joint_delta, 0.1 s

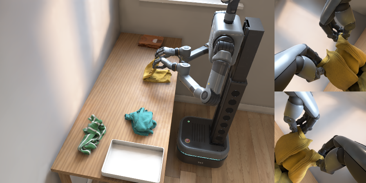R joints -10 28 -45 117 -71 -35 69, 486 -43 144, 78 1 -63, 58 36 73, 0, tips 17 44 121, 25 60 125, 6 60 125, -13 52 121. L joints 6 50 -59 121 -65 -52 84, 485 80 143, 78 3 -62, -59 36 -72, 0, tips 18 -45 121, 25 -61 125, 6 -58 125, -13 -52 121. Torso joints 734. Base. Camera 331 1556 1208, 14 -73 -66, -98 -20 1

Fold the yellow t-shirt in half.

R471517494492398502591500t505525486i498479491m500489495r500500500 L475504484492433489544500t504474486i498522491m500511495r500500500
